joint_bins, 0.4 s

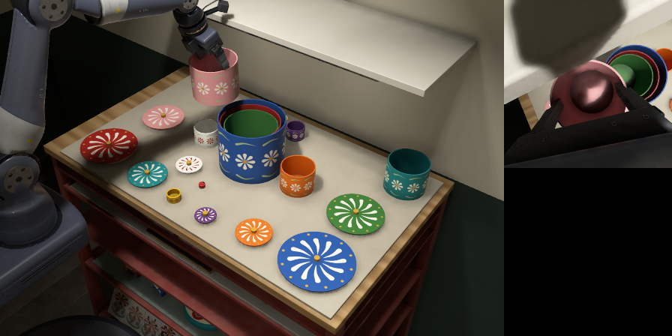R joints 9 31 69 -1 57 2, 630 -89 278, 39 -7 -92, -18 -98 0, 100. Torso joints 540. Base. Camera -367 -1011 1038, 60 48 -64, 62 -78 0

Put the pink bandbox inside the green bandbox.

163 143 108 140 141 94 237 128 128 128 128
